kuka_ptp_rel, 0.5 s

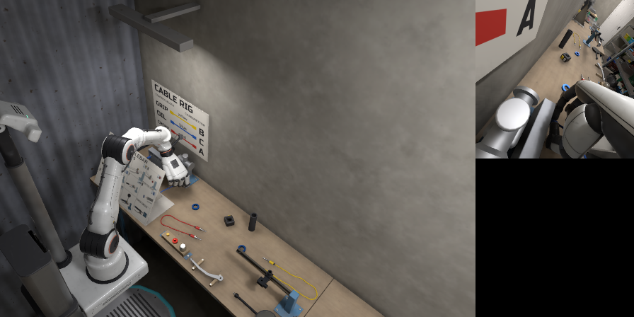R joints -28 33 93 -50 84 112, 597 180 43, 5 15 -99, -9 -98 -16, 0, tips 24 53 154, 29 79 157, 9 64 89, -14 61 79, -31 59 72. Torso joints 528. Base. Camera -222 -851 1439, 58 46 -68, 67 -74 8

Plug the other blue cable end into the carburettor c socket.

PTP_REL {A1 0.02, A2 0.14, A3 -0.16, A4 -0.01, A5 0.06, A6 -0.07}
GRIP(5.5)
SET_thumb({thumb_x 0.3, thumb_y -11.1, thumb_z 2.0})
SET_index({index_x -1.3, index_y 11.0, index_z 2.3})
SET_middle({middle_x 0.0, middle_y -1.0, middle_z 3.5})
SET_ring({ring_x 0.5, ring_y -0.4, ring_z 3.0})
SET_little({little_x -0.2, little_y -1.0, little_z 1.9})
